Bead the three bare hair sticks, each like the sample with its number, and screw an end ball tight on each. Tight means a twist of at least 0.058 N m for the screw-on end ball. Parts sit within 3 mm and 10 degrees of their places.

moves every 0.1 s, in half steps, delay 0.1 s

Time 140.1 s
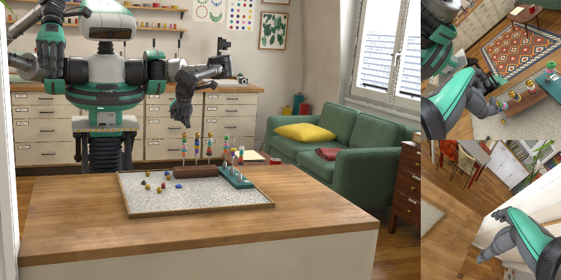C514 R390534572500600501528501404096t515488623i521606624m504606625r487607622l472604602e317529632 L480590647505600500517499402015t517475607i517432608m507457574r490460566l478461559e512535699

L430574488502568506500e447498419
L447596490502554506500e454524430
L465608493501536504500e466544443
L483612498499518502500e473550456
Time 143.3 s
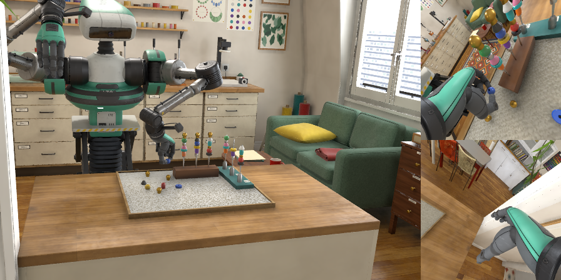C514 R390534572500600501528501404096t515488623i521606624m504606625r487607622l472604602e317529632 L466622643499600500462499407006t518469606i518439608m507456566r490459559l479460553e501543681

L509388504502490499500
L523390502502478499500e506464515
L544396500502460499500r500499499l500500499e508466523
L564412499501442498500e514478529
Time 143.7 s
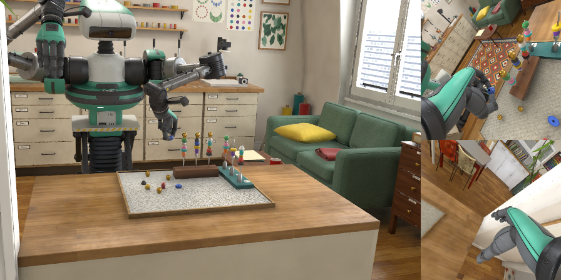C514 R389534572500600501528501404096t515488623i521606624m504606625r487607622l472604602e317529632 L469599643500600500472500404006t518469606i518439608m507455565r490459558l478459553e504535687

L579438499502428499500e519496532
L587466499500422500500e520510528
L589486498500418500500e518512526
L587500501502418499500e513518517
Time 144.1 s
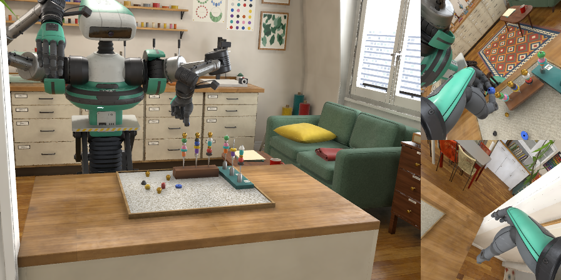C514 R390534572500600501528501404096t515488623i521606624m504606625r487607622l472604602e317529632 L484587642499600499521500402006t518469606i518439608m507455565r490458557l478459552e510532697

L587502501501420498500e511518516
L587500501499420498500e511518516
L587502501499420498500e507514511
L587502501500420500500e504510505
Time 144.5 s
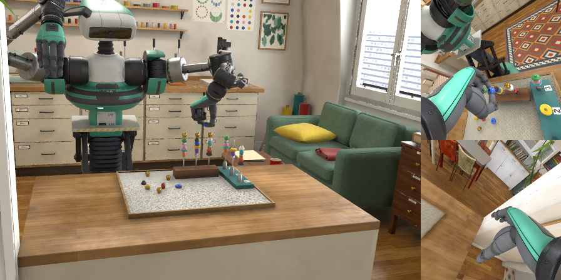C514 R390534572500600501528501404096t515488623i521606624m504606625r487607622l472604602e317529632 L502587641499600500570500429006t518469606i518439608m507455565r490458557l478459552e514535705

L587502501499422498500
L584510502499424498500
L578528503499430498500
L561538504499444498500
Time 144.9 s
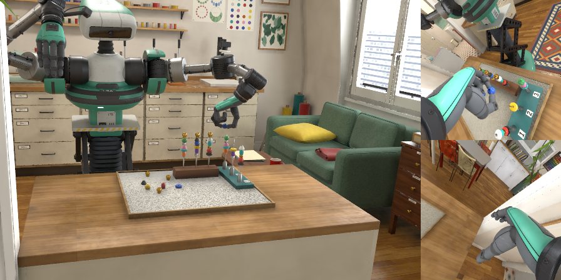C514 R390534572500600501528501404096t515488623i521606624m504606625r487607622l472604602e316529632 L520588641499600500597501476006t518469606i518439608m507455565r490458557l478459552e517537712

L540538503498462499500
L520528505498478499500
L507516504
L499506504
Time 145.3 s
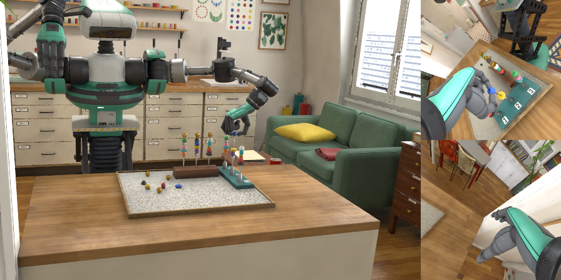C514 R390534572500600501528501404096t515488623i521606624m504606625r487607622l472604602e316529632 L528595641499600500600501501006t518469606i518439608m507455565r490458557l478459552e518541715

hold
hold
hold
L495504504
L494508502
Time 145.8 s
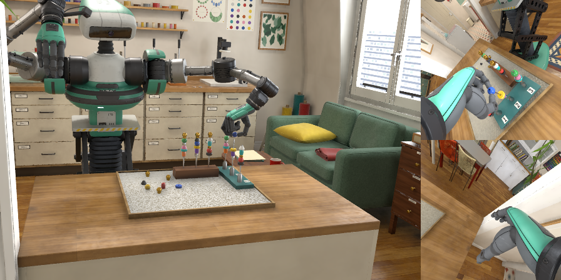C514 R390534572500600501528501404096t515488623i521606624m504606625r487607622l472604602e317529632 L528595640500600499600500500006t518469606i518439608m507455565r490458557l478459552e518541715

L494514502
L497520503
L497524505
L498524507
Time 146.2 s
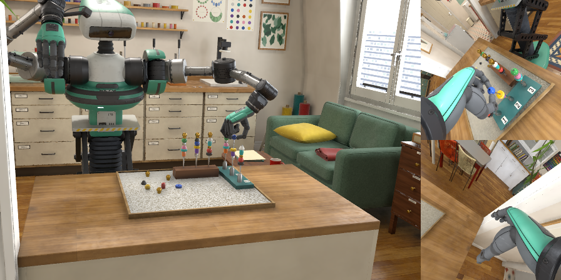C514 R390534572500600501528501404096t515488623i521606624m504606625r487607622l472604602e317529632 L527598640500600499600500500006t518469606i518439608m507455565r490458557l478459552e518542715

L497526505
L497528505500498500500
L497526505e492504463
L497520505t500499499i501504498
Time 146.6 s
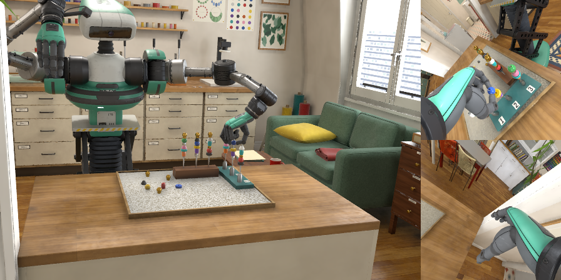C514 R390534572500600501528501404096t515488623i521606624m504606625r487607622l472604602e317529632 L527604640499600500600501501006t518469606i518439608m507455565r490458557l478459552e518543714

L497510505t500499500i500501500
L497506505t500501500i500499500
Lt500501500i500499500
Lt500502500i500498500
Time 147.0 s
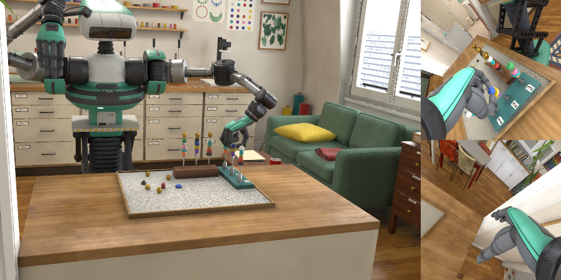C514 R390534572500600501528501404096t515488623i521606624m504606625r487607622l472604602e317529632 L527606640500600500600500501008t518469607i518438609m507455565r490458557l478459552e518543714

Lt500503500i500498499
Lt500504501i500496500
Lt499502500i499496500m500500502r500501502l500501501
L497496505t499503500i499496500m500501505r500501504l500500503
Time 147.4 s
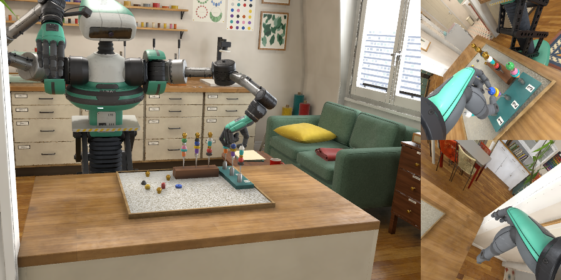C514 R390534572500600501528501404096t515488623i521606624m504606625r487607622l472604602e317529632 L527606640500600499600500501013t518473607i518435608m507455565r490458557l478459552e518543714

L497488505m500501507l500501503
L495472505t500501499
L490454503m500500504r500500502l500500502
L479448500502502499500r500500502
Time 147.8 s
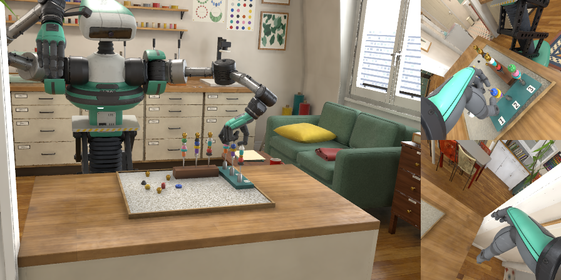C514 R390534572500600501528501404096t515488623i521606624m504606625r487607622l472604602e317529632 L527602640500600499600500501016t517475607i517432608m507457572r490459561l478460555e518543714

L461456494m499500502r500500502l501500502
L441472487504504501500r500500502
L424488479504504501500r500500502l500500502e488488458
L412498474506504500500r500500502l500500502e486488450
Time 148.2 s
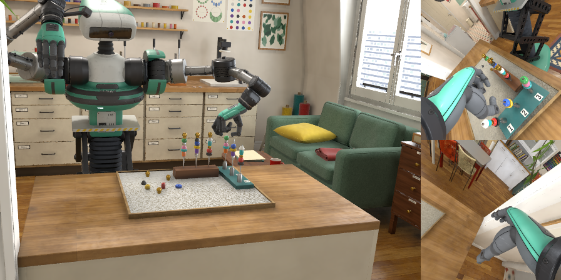C514 R390534572500600501528501404096t515488623i521606624m504606625r487607622l472604602e317529632 L519594637500600501600500499015t517475606i517432608m506457574r490459564l478460557e518540715

L406500474506504500500e485490446
L404504477506504500500r500501501l501501501e484496442
L406498474504504501500e480494441
L406502474504504501500e478494436
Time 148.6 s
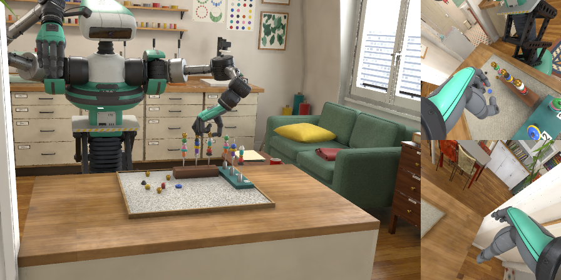C514 R390534572500600501528501404096t515488623i521606624m504606625r487607622l472604602e317529632 L500594632500600506600500496015t517475606i517432608m506457574r490460566l478460559e516538710

L406508476504504501500e475496432
L406520476506504500500e469498426
L406536476506504500500e464504423
L406558474504504501500
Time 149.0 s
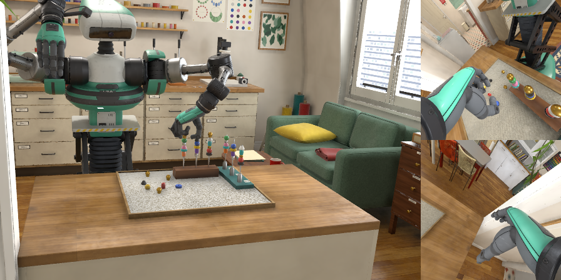C514 R390534572500600501528501404096t515488623i521606624m504606625r487607622l472604602e317529632 L482597626501599510600500493015t517475606i517432608m506457574r490460566l479461559e513536702

L406578474504504501500
L408592475504504501500
L408596475504504499500
L413592476504504499500
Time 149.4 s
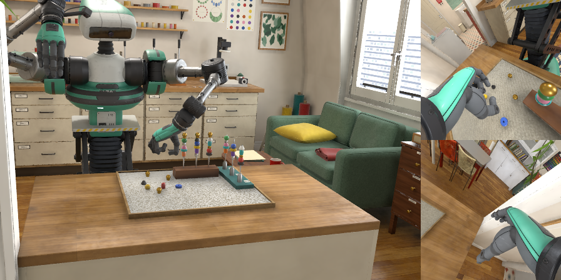C514 R390534572500600501528501404096t515488623i521606624m504606625r487607622l472604602e317529632 L463612620501599514599501490015t517475606i517432608m506457574r490460566l479461559e507541689

L422582480
L442562485502502499500
L462542492
L481524497
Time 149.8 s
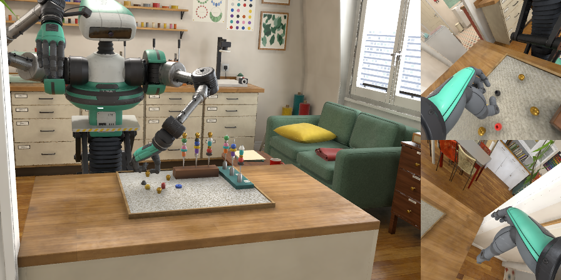C514 R389534572500600501528501404096t515488623i521606624m504606625r487607622l472604602e317529632 L449627615502598518599500488015t517475606i517432608m506457574r490460566l479461559e497549677

L492512502498500501500
hold
L501502504
hold
hold
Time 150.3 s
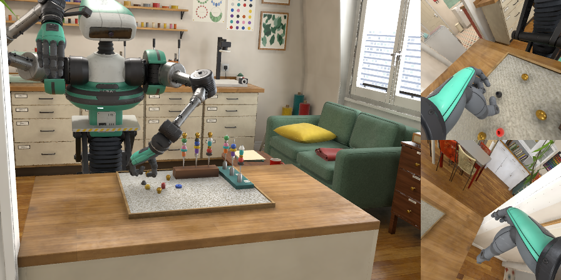C514 R390534572500600501528501404096t515488623i521606624m504606625r487607622l472604602e317529632 L447629615502598517599501488015t517475606i517432608m506457574r490460566l479461559e496552676

hold
L501514512
L503528520
L503538520
L501538512t500497500i500503499
